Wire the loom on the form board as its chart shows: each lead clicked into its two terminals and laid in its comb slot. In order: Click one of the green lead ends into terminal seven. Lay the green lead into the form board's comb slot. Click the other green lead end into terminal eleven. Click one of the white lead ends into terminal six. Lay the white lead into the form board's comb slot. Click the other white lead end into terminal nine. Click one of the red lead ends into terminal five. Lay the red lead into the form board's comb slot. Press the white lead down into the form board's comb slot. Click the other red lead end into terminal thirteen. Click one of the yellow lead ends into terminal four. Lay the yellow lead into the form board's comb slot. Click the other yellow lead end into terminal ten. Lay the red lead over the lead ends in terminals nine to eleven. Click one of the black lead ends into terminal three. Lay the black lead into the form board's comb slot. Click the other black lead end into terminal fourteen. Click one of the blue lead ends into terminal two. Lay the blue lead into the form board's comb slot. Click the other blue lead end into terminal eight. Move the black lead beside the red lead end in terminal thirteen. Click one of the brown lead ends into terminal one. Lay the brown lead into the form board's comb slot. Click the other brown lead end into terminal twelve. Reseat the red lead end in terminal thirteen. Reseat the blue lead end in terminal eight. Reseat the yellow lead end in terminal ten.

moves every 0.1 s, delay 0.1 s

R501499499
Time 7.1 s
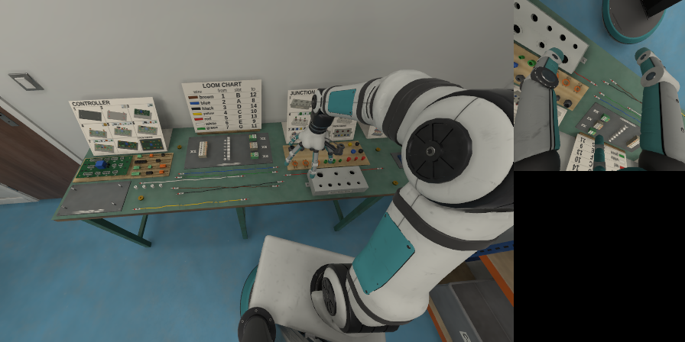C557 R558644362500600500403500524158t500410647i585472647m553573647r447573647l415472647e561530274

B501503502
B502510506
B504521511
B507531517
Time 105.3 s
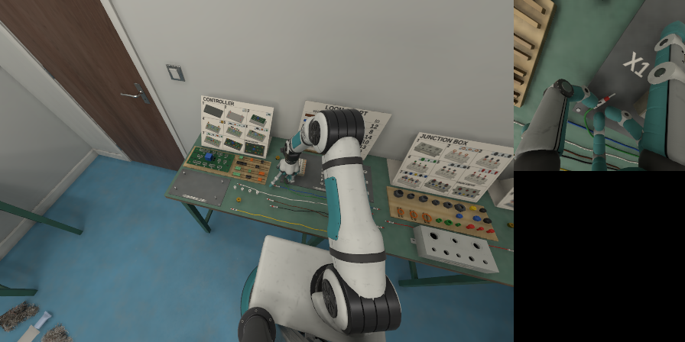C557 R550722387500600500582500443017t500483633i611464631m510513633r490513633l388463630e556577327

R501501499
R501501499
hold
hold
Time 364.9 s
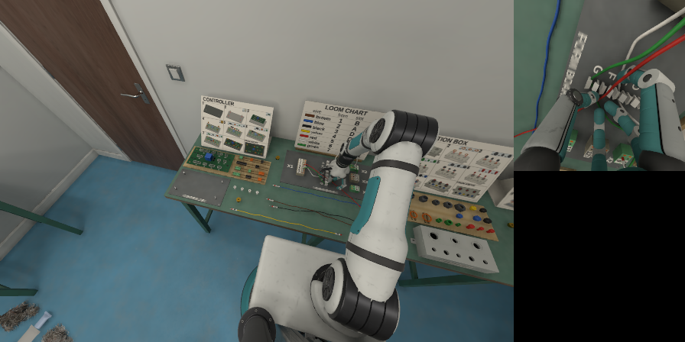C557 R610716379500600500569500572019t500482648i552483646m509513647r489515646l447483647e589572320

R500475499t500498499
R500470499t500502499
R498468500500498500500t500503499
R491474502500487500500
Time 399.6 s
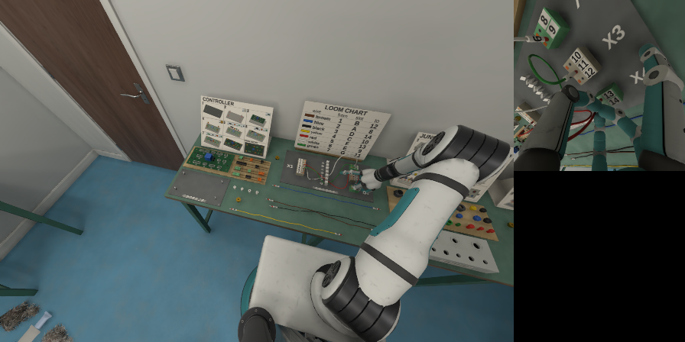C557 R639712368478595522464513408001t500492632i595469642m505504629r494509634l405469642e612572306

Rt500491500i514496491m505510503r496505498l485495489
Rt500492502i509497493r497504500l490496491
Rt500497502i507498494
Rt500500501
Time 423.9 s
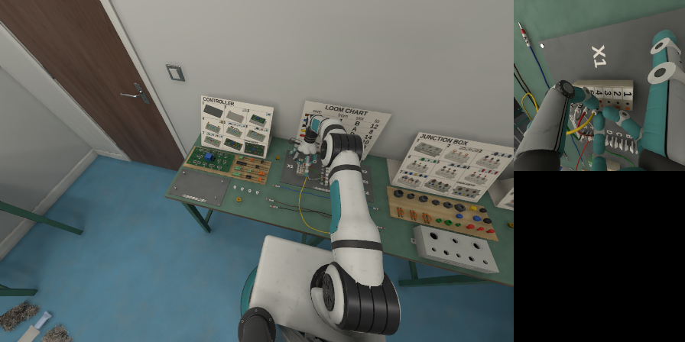C557 R574713402493594468597514521016t500483632i607465634m509512632r491513632l391464632e570603334

hold
R501496498l497500497
R500492498l497499497
R500487499
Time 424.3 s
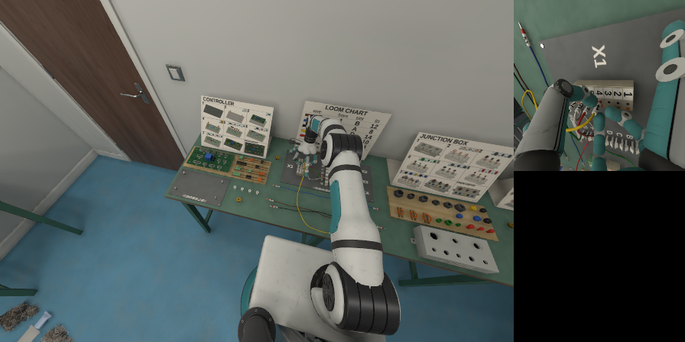C557 R574713402493594468597514521018t500483633i612464629m510513632r490514632l389464631e570602334

R501483499
R501485499
hold
hold
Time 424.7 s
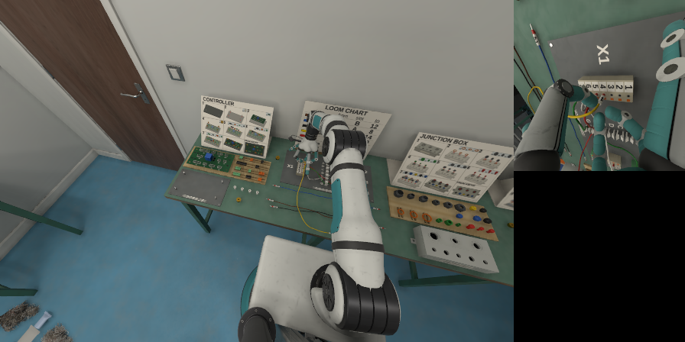C557 R574707402493594468597514521018t500483633i612464629m510513632r490514632l389464631e570598333

R501499499
hold
hold
R500494500
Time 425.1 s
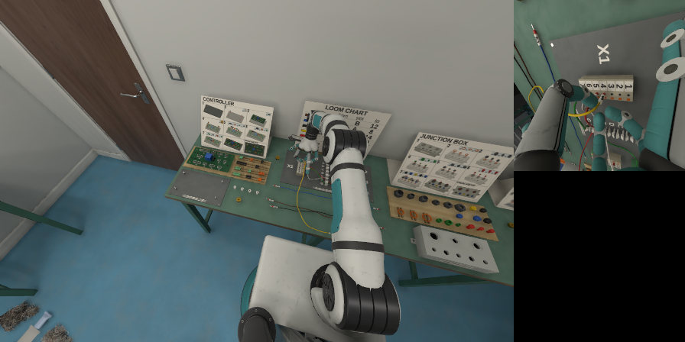C557 R574707402493594468597514521018t500483633i612464629m510514632r490514632l389463631e570598333

R499489502
R499486503501499500500
R500485502503497499500
R500480501510494498500
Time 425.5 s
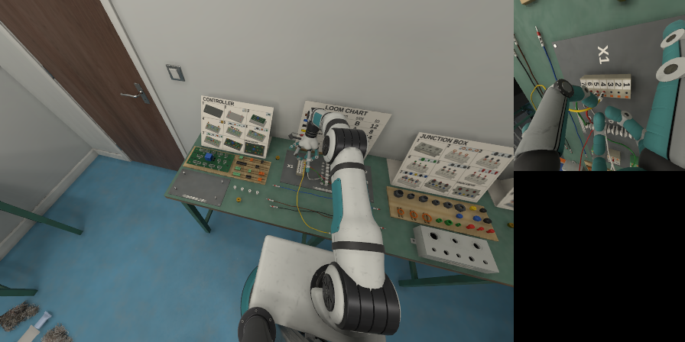C557 R573703403494595469596514523018t500483633i612464629m510514632r490514632l389463631e569595332

R499475500516490498500
R499470499520488498500
R500470499521487498500
R501480499514492499500
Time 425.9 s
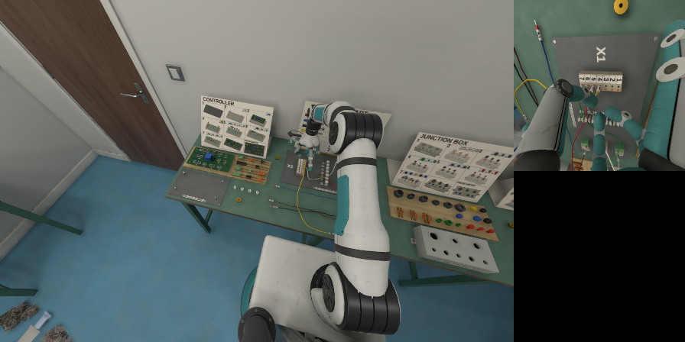C557 R573693405499600492592504539018t500483633i612464629m510514632r490514632l389463631e567570323

R501493499505497500500
hold
hold
R500498498t500505504i498500501m496495500r503495500l496499496
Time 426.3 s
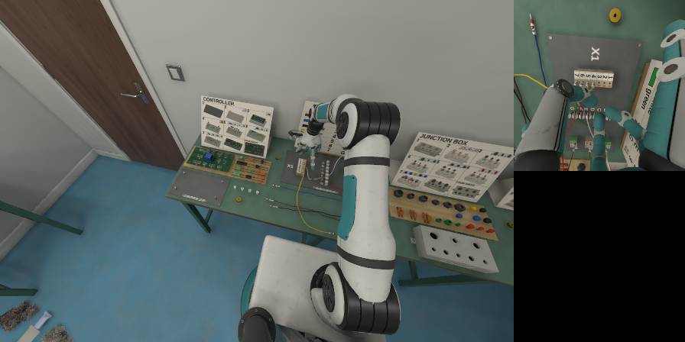C557 R573690405500600500590500544018t500483633i612464629m510514632r490514632l389463631e567568322

Rt500507504i489504509l501501501
Rt500506504i488504509r503495501l511504509
Rt500502503i488504508m497495500r504495500
Ri488504508m497496500r504496500l512504509
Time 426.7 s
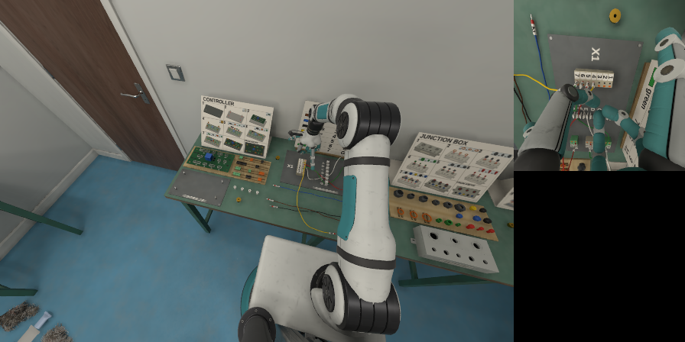C557 R573690405500600500590500544006t500489638i602467637m507509633r493509633l396466637e567568322

Rt500499502i487504507m497497501r503498501l507502505
Ri487504506m498499502r502500502l504501503
Ri487504506m499501503r501501503l504501502
Ri487504505m499502503r501501503
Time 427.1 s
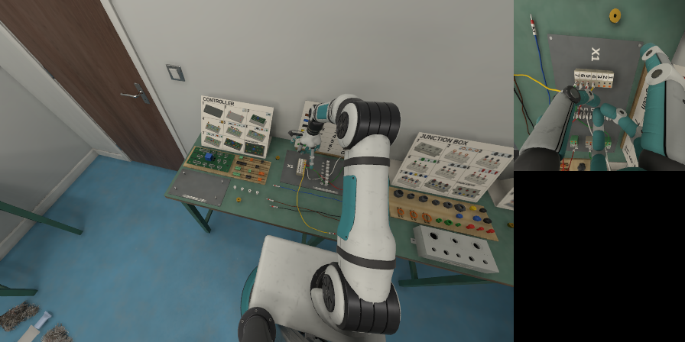C557 R573690405500600500590500544004t500488640i587472645m507507636r493507636l406469644e567568322

Ri487504504m500502503r500502503l499500500
Ri489504503m500502503r500502503l496499498
Ri491503502m501502503r499502503l496499498
R501499496500503500500t500500499i495502501m500501502r500501502l499500499
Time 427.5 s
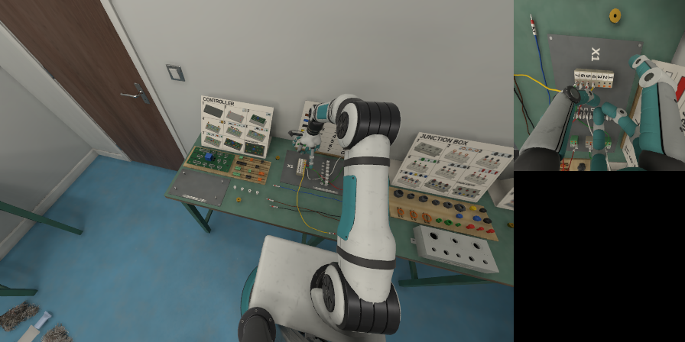C557 R573690405500600500590500544008t500489640i573476650m508509640r492509640l408470645e567568322

R501500481500516500500t500499501i497501500m500501502r500502502
R501500464500530500500t500498502i498501500m501502502r499502502l501500500
R501500455500537500500t500497503i498501500m501502502r499502502l504501502
R501500454500538500500t500497503i498501500m501502502r499502502l506502503
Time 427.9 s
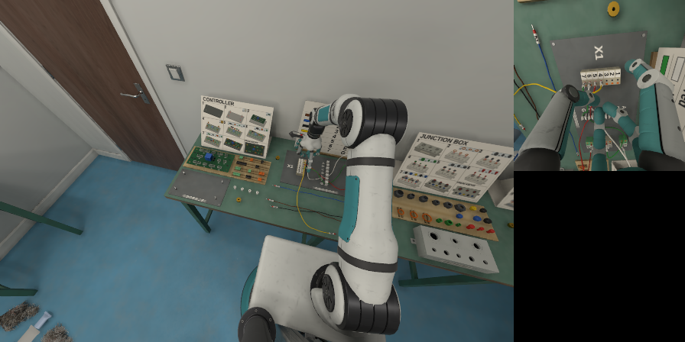C557 R573690393500600500600500508012t500487642i568478650m509512643r492512643l409470645e567560316

R501501455499538500500t500496504i498500500m501502502r499502502
R501501456499538500500t500496504i498500500m501502502r499502502
R501501456500538500500i498500500m501502502r498502502l502501501
R501501458500535500500i498501500m501501501l502501501
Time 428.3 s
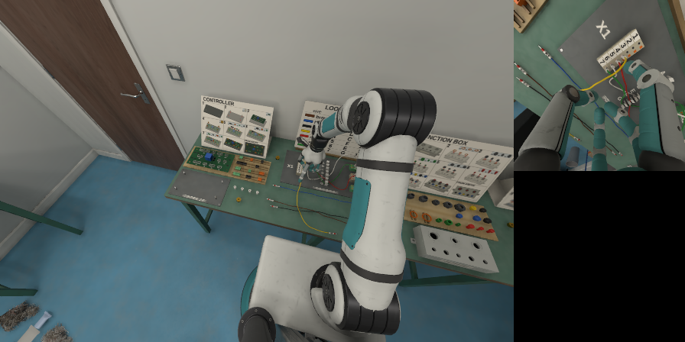C557 R573691377500600500591500459019t500482647i566478650m510514646r490514646l414472647e568550308

R500500473499522500500i498501500
R500500490i498501500l501500500
hold
Ri498500499l501500500
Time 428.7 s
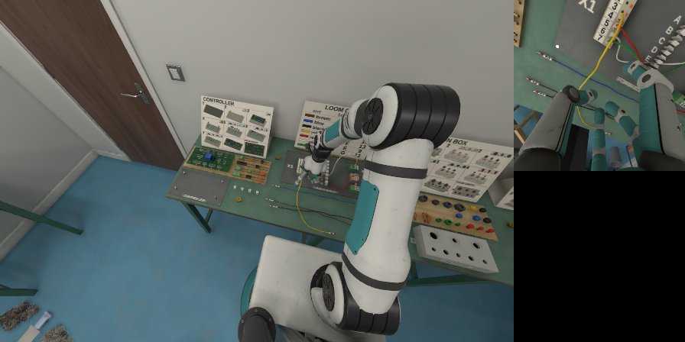C557 R573691368500600499577499437020t500481647i564479650m510515646r489515646l416473648e568548306

R499499499500502500500l502500500
R487503497501512500500i498501499l503501501
R475509496501521501500i497501500l503501501
R478518496501517501500i497501500l503501501
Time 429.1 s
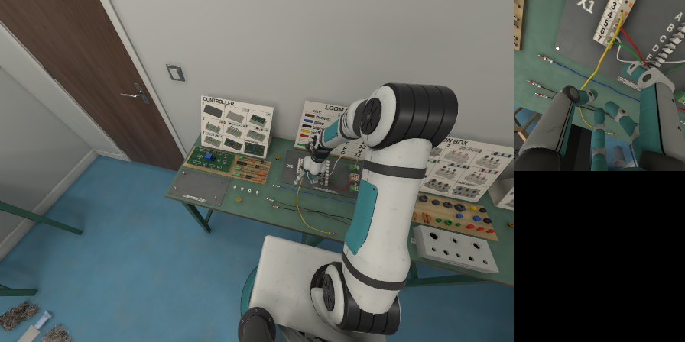C557 R569693367500600500569500428021t500481647i562480649m510515646r489515647l418473649e565549306

R489522498501509500500i497501499
R497515498l502501500
Ri498501499l502501500
Ri497501499l502501500
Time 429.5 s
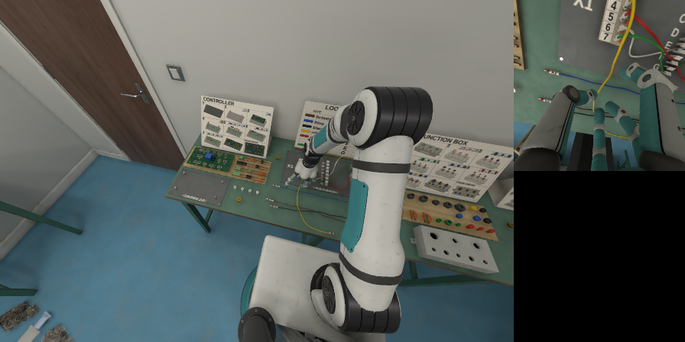C557 R565700366500600500560500420021t500481647i558481648m510515646r489515647l422475649e564552310

R501499499i497501499l503501501
R500501499i497501499l504501501
R500508497500501500500i497501499
R499514495
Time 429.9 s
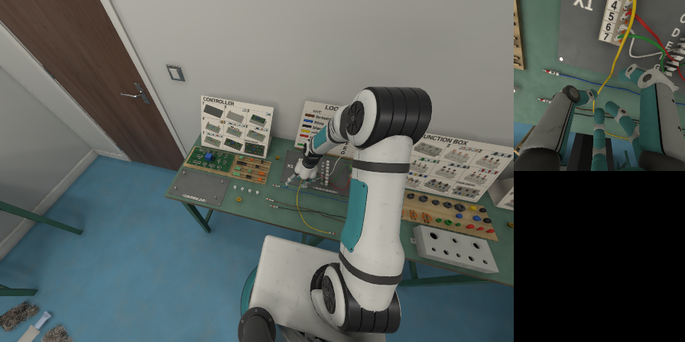C557 R565701366500600500559500420021t500481647i554482647m510515646r489515647l425476650e564553311

R499515495500501500500l502501500
R500513496
R500512497
R501511498l502500500
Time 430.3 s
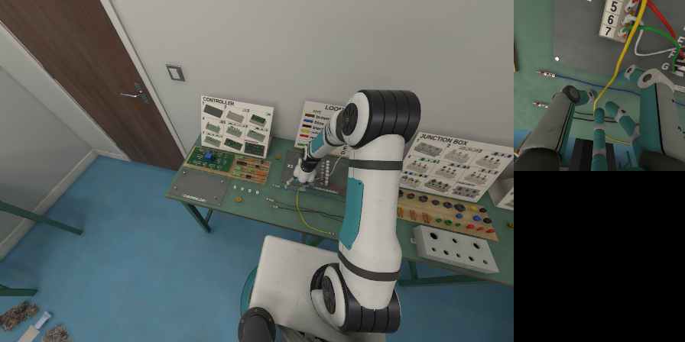C557 R564707365500600500559500419021t500481647i553483647m510515646r489515647l427477650e563556314

R501510499
R501509499l502501500
R500506498l502501500
Rl502501500
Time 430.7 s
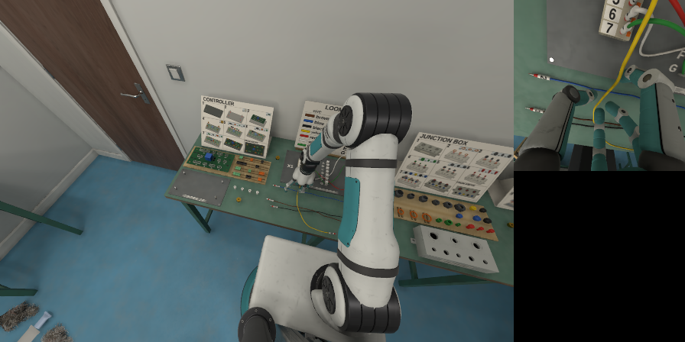C557 R564712365500600500559500419021t500481647i553483647m510515646r489515647l430477650e563559316

Rl502501500
R501499499l502501500
Rt500505500m498497500
Rl502500500
Rt500505500l502500500
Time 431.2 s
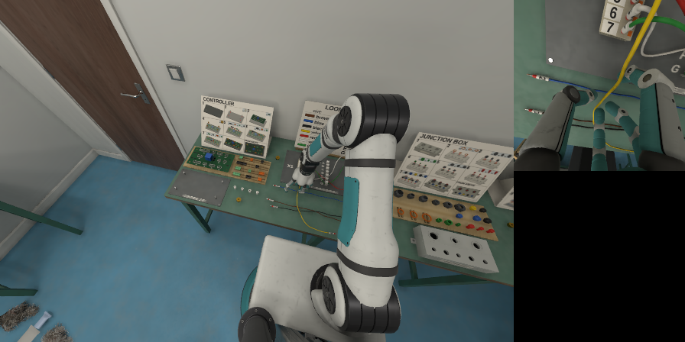C557 R564712365500600500559500419018t500484647i553483647m510513647r489515647l432478650e563559316

Rt500505500m498497500
Rt500505500m498497500l502501500
Rt500504499
Rm498497500
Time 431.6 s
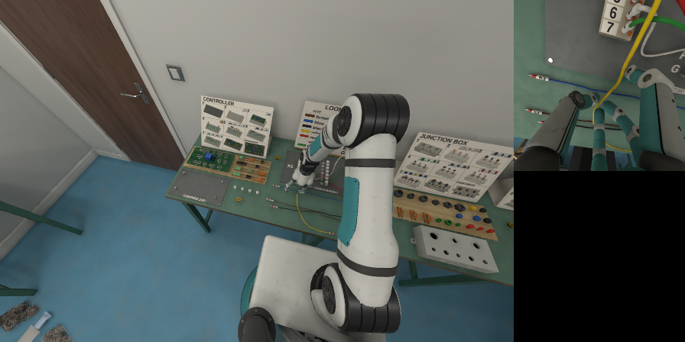C557 R564712365500600500559500419011t500490647i553483647m507510647r489515647l434479650e563559316

Rl502501499
Rm498497500
Rt500501500l502500499
Rl503501500
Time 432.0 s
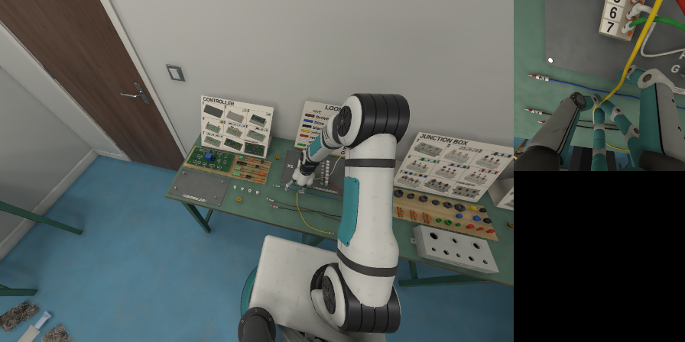C557 R564712365500600500559500419009t500491647i553483647m506507647r489515647l439480649e563559316

Rl503501500
Rl503501500
hold
R501496499l502501499
R501492499
R502490498l502501499
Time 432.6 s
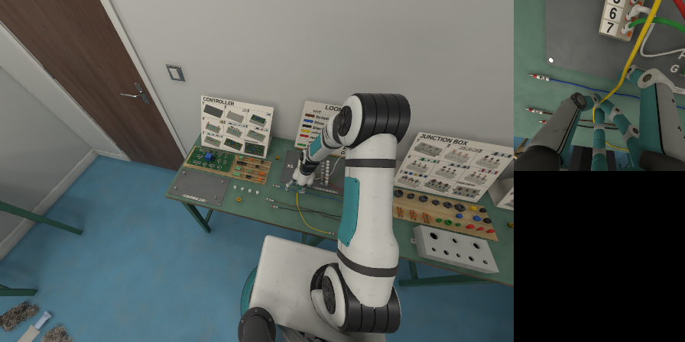C557 R564710365500600500559500419009t500491647i553483647m506507647r489515647l442481649e563558315

R505489498500498500500l503501499
R509487498500489500500
R513483497500480500500l503501499
R515481496500476500500l503501499
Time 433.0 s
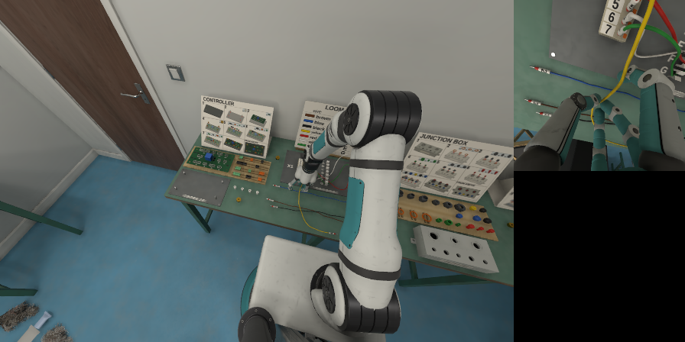C557 R568704364500600500574500432009t500491647i553483647m506507647r489515647l445482647e565554312

R514482496500476500500
R509489497500485500500l502500499
R504495499500495500500
hold
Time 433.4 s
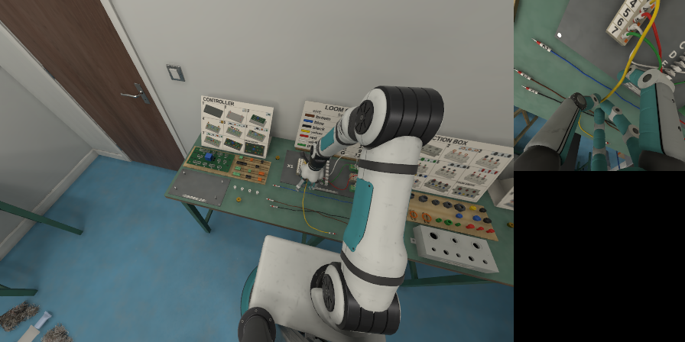C557 R571700364500600500585500447009t500491647i553483647m506507647r489515647l448483646e567551309

hold
R513496501500487500500
R527491503500474500500
R533489504500470500500
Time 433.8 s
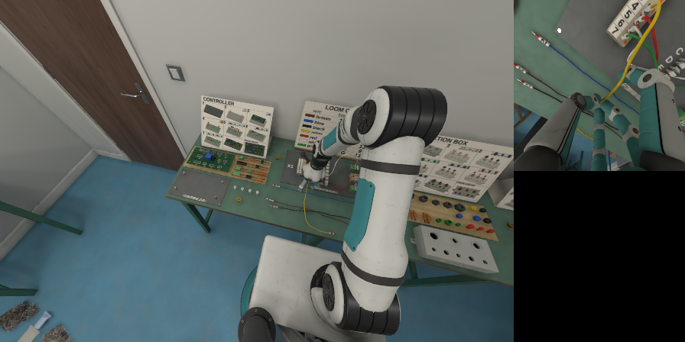C557 R578698365500600500595500469009t500491647i553483647m506507647r489515647l448483646e570551308

R532490505500470500500
R531491508500470500500
R531493512500471500500
R531495515500472500500
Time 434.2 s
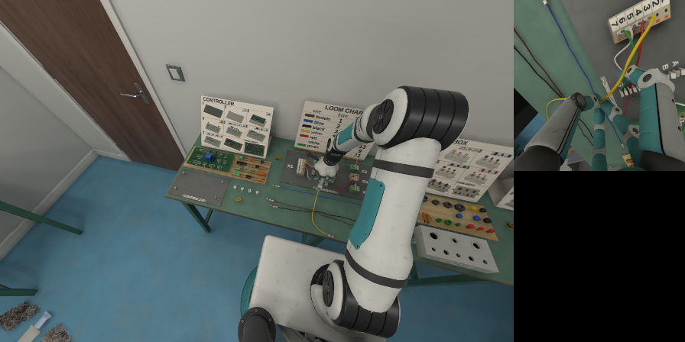C557 R591695370499600500599501512009t500491647i553483647m506507647r489515647l448483646e576552308

R531497519500473500500
R529497522501473499500
R527499524501474499500
R523500527500475500500
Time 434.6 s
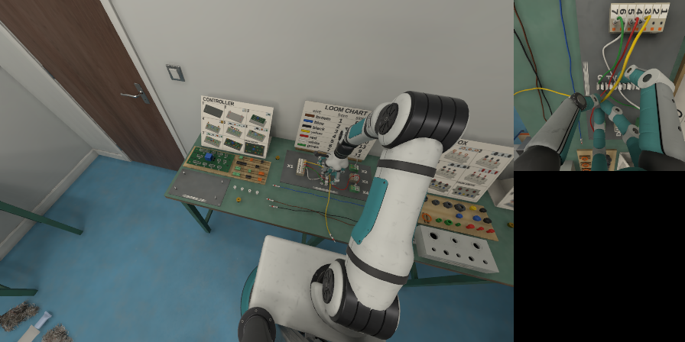C557 R602694379500600500589500545009t500491647i553483647m506507647r489515647l448483646e582557312

R520501530500476500500
R516501532501476499500
R513501533501477499500
R507501534500481500500
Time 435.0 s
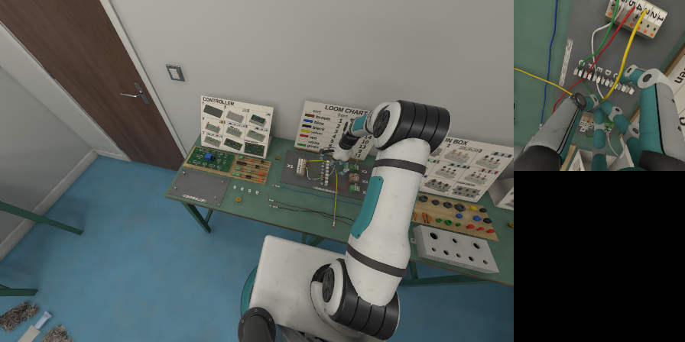C557 R610695394500600500565500576009t500491647i553483647m506507647r489515647l448483646e585567318

R502501535500484500500
R499501535501485500500
R499502532501486500500
R501504519501490500500
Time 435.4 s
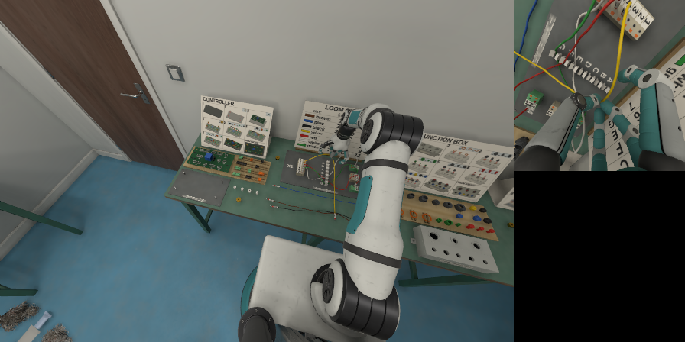C557 R609696408500600500549500587009t500491647i553483647m506507647r489515647l448483646e585579324

R504506504
R507506488501502500500
R508508477500506500500
R507510476500507500500
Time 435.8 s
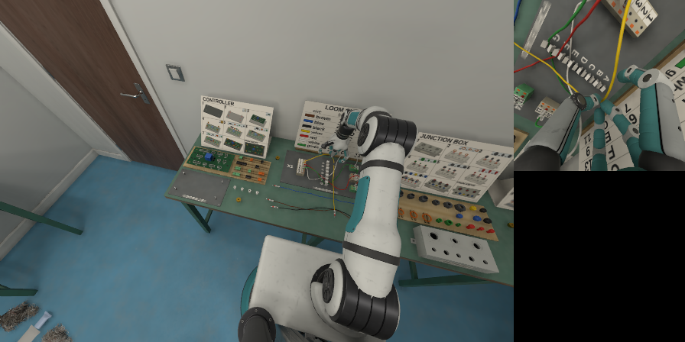C557 R612700404500600500550500587009t500491647i553483647m506507647r489515647l448483646e586579324

R506512480500506500500
R505514485500506500500
R504516489500505500500
R503517491500504500500
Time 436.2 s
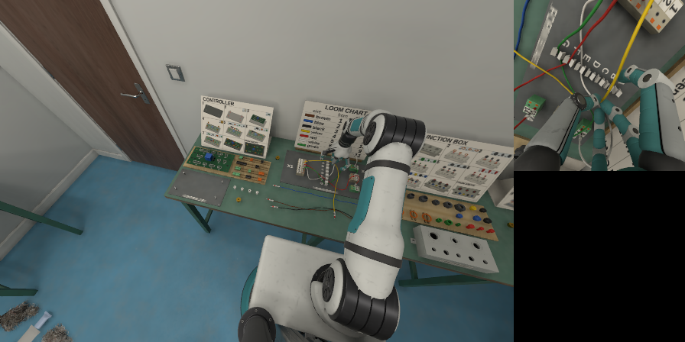C557 R613706399500600500556500583009t500491647i553483647m506507647r489515647l448483646e588579323

R502516493500503500500
R502510495500502500500
hold
hold
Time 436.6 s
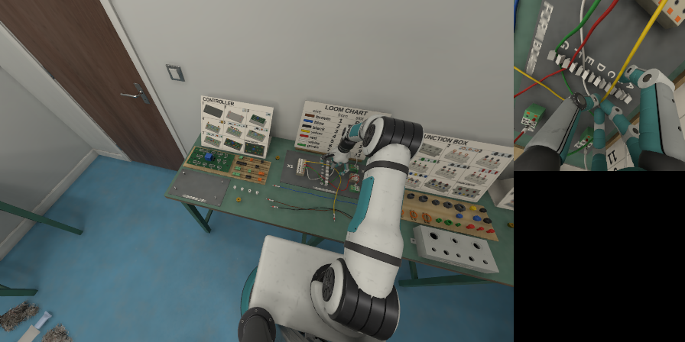C557 R614711397500600500559500581009t500491647i553483647m506507647r489515647l448483646e589581324

hold
hold
hold
hold
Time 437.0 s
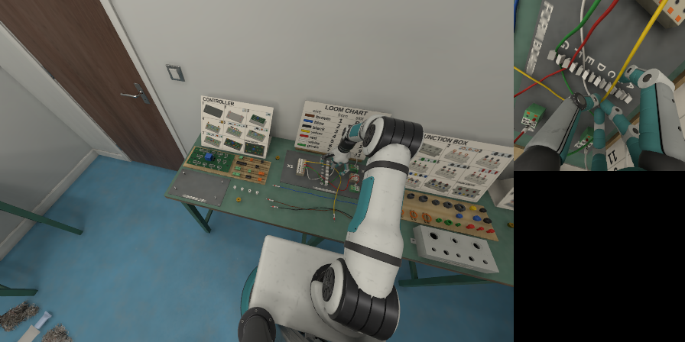C557 R614711397500600500559500581009t500491647i553483647m506507647r489515647l448483646e589581324

hold
R500499499
hold
hold
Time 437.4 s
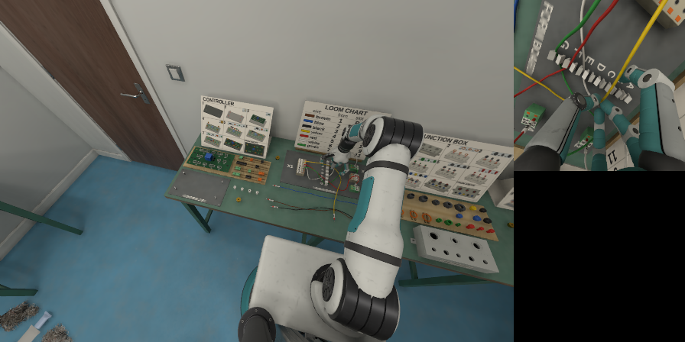C557 R614711397500600500559500581009t500491647i553483647m506507647r489515647l448483646e589581324

hold
hold
hold
hold
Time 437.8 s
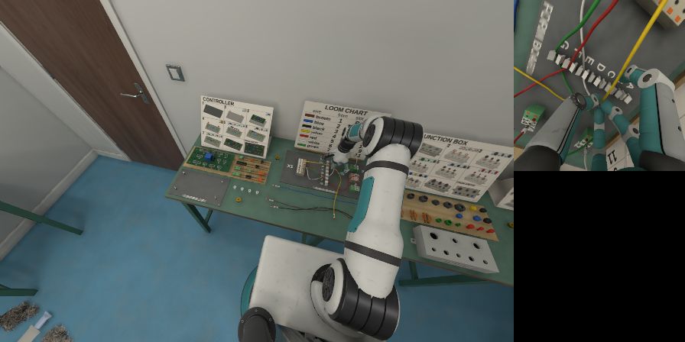C557 R614711397500600500559500581009t500491647i553483647m506507647r489515647l448483646e589581324

hold
hold
hold
hold
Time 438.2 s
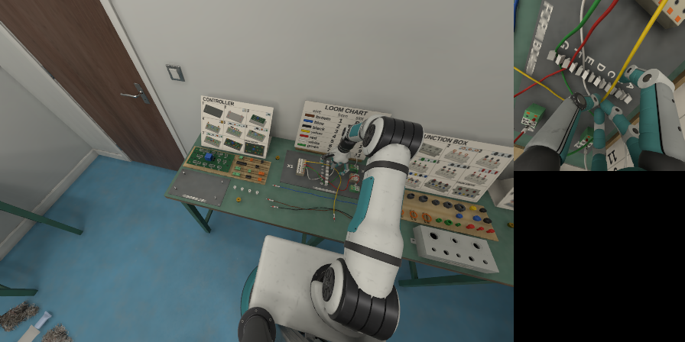C557 R614711397500600500559500581009t500491647i553483647m506507647r489515647l448483646e589581324

hold
hold
hold
hold
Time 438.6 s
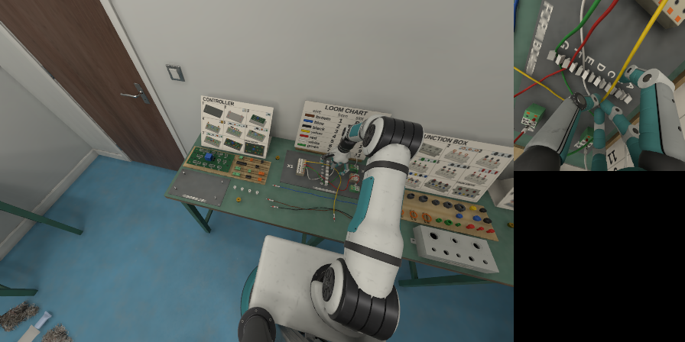C557 R614711397500600500559500581009t500491647i553483647m506507647r489515647l448483646e589581324

hold
hold
hold
hold
hold
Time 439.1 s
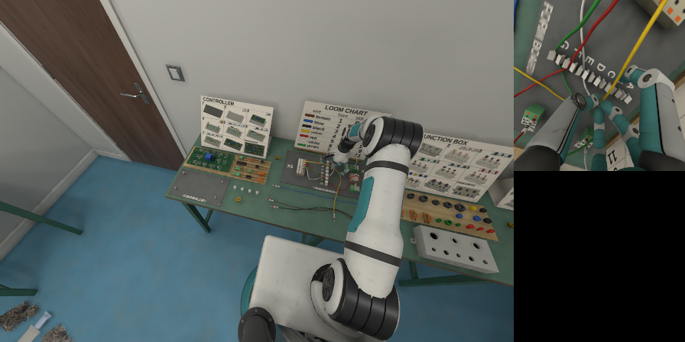C557 R614711397500600500559500581009t500491647i553483647m506507647r489515647l448483646e589581324

hold
R502504499500502500500
R503509499500503500500
R503511499500503500500
R502509499
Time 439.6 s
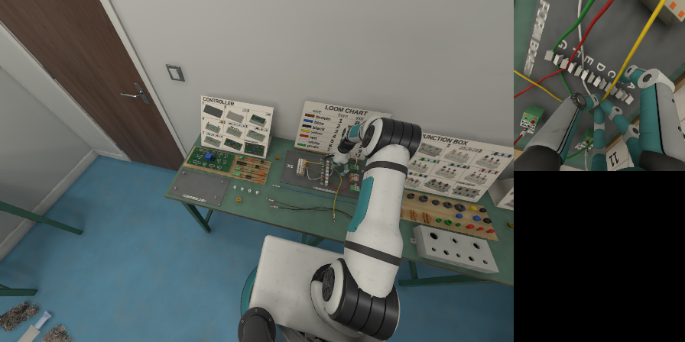C557 R615714397500600500561500579009t500491647i553483647m506507647r489515647l448483646e590584325

R501507499
R500506499
R500505499
R500505499
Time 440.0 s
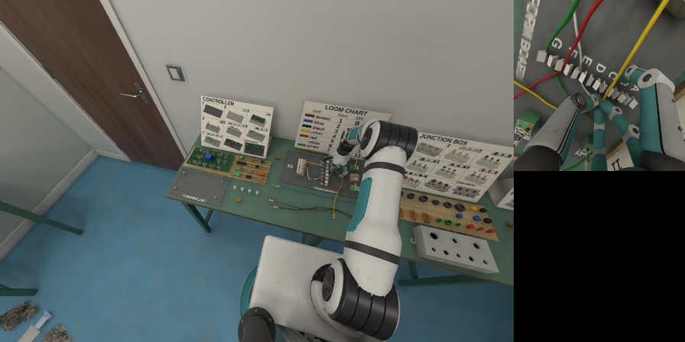C557 R615717397500600500562500579009t500491647i553483647m506507647r489515647l448483646e590586326

R500506499
R500506499
R500503499
hold
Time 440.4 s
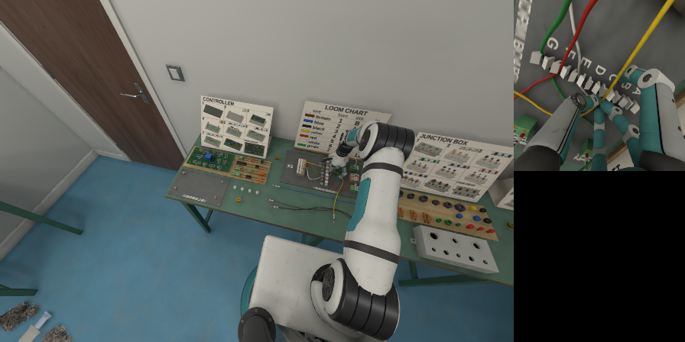C557 R615720397500600500562500579008t500491647i553483647m506507647r489515647l448483646e590588326

R500499499
hold
hold
hold
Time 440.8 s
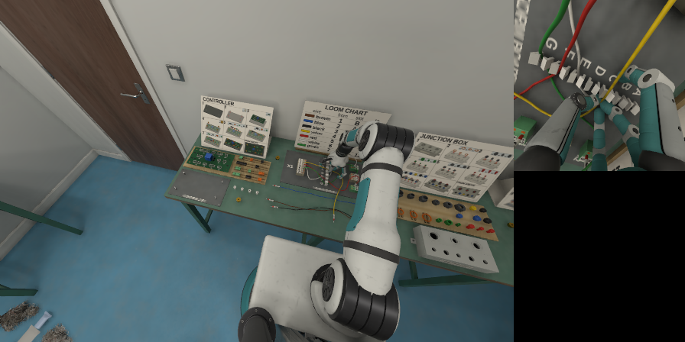C557 R615720397500600500562500579008t500491647i553483647m506507647r489515647l448483646e590588326

Rt500497500m502503501
Rt500496500
Rt500496500
Rt500496499m502503500
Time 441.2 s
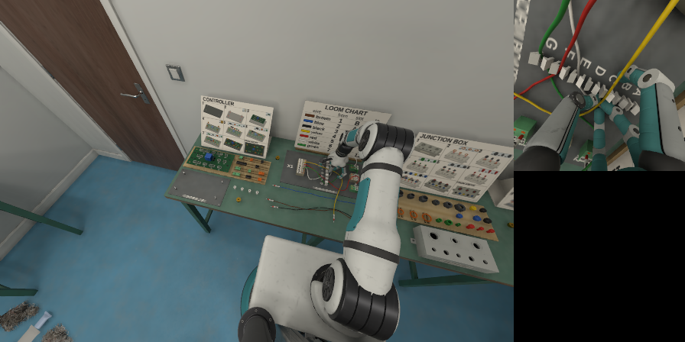C557 R615720397500600500562500579012t500488647i553483647m507509648r489515647l448483646e590588326

Rt500496499m501503500
Rt500496499m501503500
Rt500496499m502503500
Rt500495501
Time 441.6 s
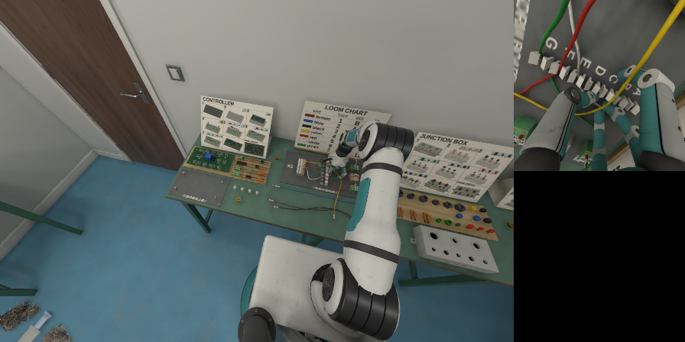C557 R615720397500600500562500579016t500484646i553483647m508512647r489515647l448483646e590588326

Rt500496502
Rt500500501m501500499
Rt500505500m500500499
Rt500506499
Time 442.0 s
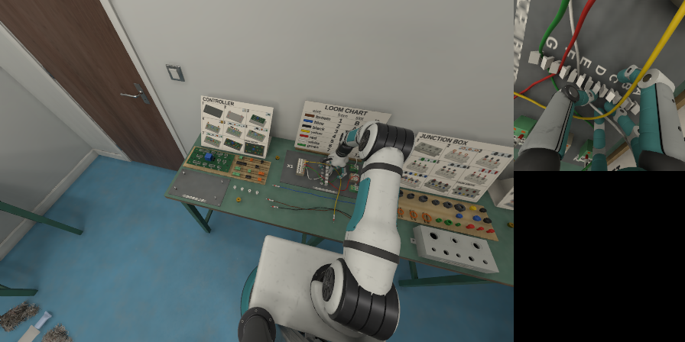C557 R615720397500600500562500579019t500483646i553483647m510513647r489515647l448483646e590588326

Rt500506499
R500495499t500503500
R500490499t500498501
R500488499t500496501
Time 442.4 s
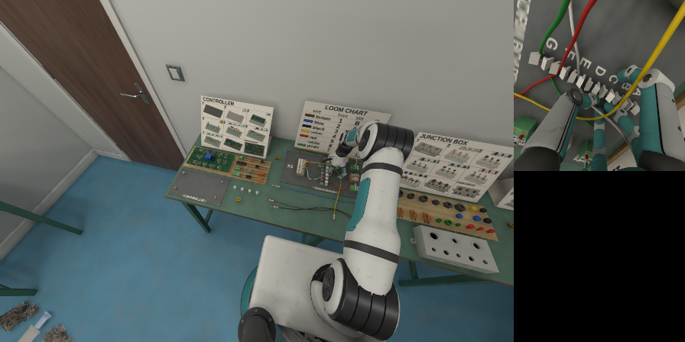C557 R615718397500600500562500579014t500489646i553483647m509513646r489515647l448483646e590586326

R500488499t500496501
R501482499
R501476499
R500471499t500499500
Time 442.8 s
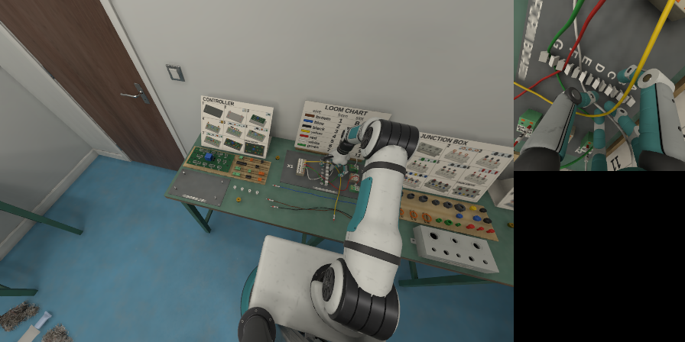C557 R615711397500600500562500579017t500485647i553483647m509513646r489515647l448483646e589581324

R497469499500498500500
R491472502500489500500
R483479503500479500500
R478484505500474500500
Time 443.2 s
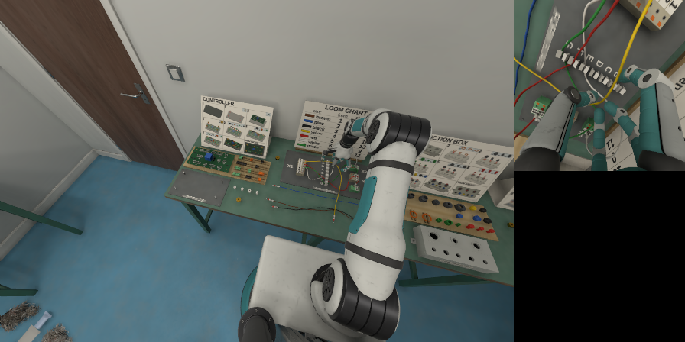C557 R612700398500600500552500585018t500484647i553483647m509513646r489515647l448483646e586574322

R477488505500473500500
R486493503500483500500
R496498500500494501500
hold
